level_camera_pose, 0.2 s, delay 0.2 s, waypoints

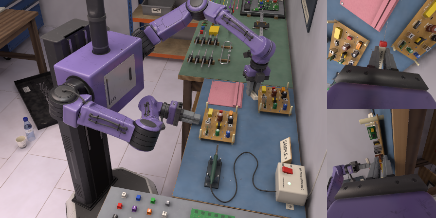R 132 921 1150, 96 16 -22, -15 99 4, 13. L 364 838 1227, -6 100 3, 98 5 17, 17. Base. Camera 1748, -1 60 80, 100 1 0
R533730538596516478485599504013 L591709557494600503598505517017 B500500500

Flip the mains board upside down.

R533730538596516478484599504013 L585709566495600499579503439000
